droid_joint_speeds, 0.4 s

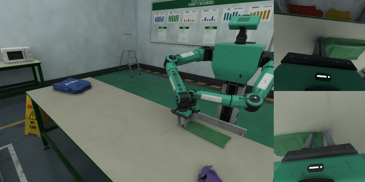R joints 85 21 -115 73 99 -63 -126, 651 -121 825, -9 5 -99, -7 -100 -5, 42. L joints 55 -3 -79 75 45 -100 68, 544 -101 815, 10 19 -98, 7 98 20, 2. Torso joints 687. Base. Camera 1565 293 1459, -68 -64 -37, -69 73 0

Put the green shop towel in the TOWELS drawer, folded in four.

[0.02, -0.03, 0.00, 0.00, -0.01, -0.04, 0.03, 0.62, 0.00, 0.00, 0.00, 0.00, 0.00, 0.00, 0.00, 0.96, 0.000, 0.000, 0.000, 0.000]
